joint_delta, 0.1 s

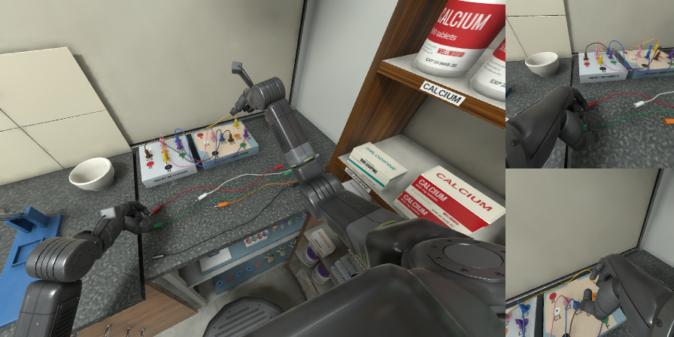R joints 47 14 -13 84 16 -73 64, 675 -200 196, 43 54 -73, 79 -61 1, 10, tips 18 29 106, 17 65 108, 6 43 74, -10 40 66, -21 39 60. L joints 5 26 -12 126 27 -71 53, 425 145 57, 14 -56 -82, -97 -23 -1, 10, tips 17 -29 106, 17 -65 108, 7 -43 74, -10 -40 66, -22 -39 60. Torso joints 381. Base. Camera 64 -30 571, 62 -25 -74, -37 -93 0

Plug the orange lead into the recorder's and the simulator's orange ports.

R499505504502510503491500t500500500i500500500m500500499r500500499l500500500 L494498498494496508499501t500500500i500500500m500500500r500500500l500500500 B500500500
